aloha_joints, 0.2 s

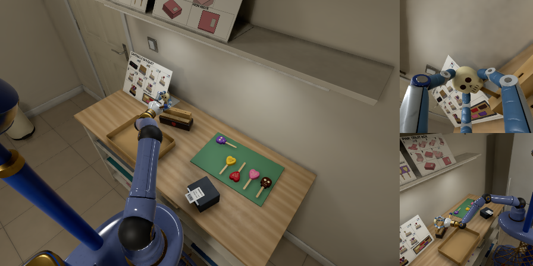R joints -37 69 28 68 30 -61 135, 653 544 195, 94 33 0, 0 -1 -100, 49, tips 0 -31 146, 27 16 147, -30 17 146. Torso joints 587. Base. Camera 12 -321 1026, 50 46 -74, 67 -74 -1
[-0.650, 1.210, 0.492, 1.179, 0.518, -1.070, 2.355, 0.35, 0.000, -0.031, 0.146, 0.027, 0.016, 0.147, -0.030, 0.017, 0.146, 0.587, 0.000, 0.000, 0.000]

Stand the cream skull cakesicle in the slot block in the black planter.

[-0.652, 1.221, 0.490, 1.173, 0.512, -1.072, 2.360, 0.25, 0.000, -0.022, 0.143, 0.013, 0.010, 0.142, -0.016, 0.010, 0.141, 0.587, 0.000, 0.000, 0.000]
